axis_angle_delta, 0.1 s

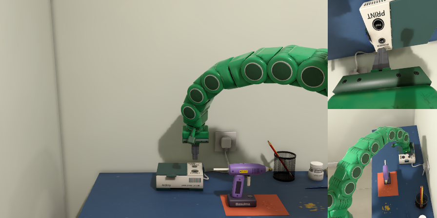R 629 559 109, 33 -2 -94, 4 100 -1, 0. Camera -728 652 584, 98 2 -21, 1 -100 -1

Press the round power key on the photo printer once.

position: 0.2 0.3 -0.6; rotation: 0.50 -0.82 0.28 0.6
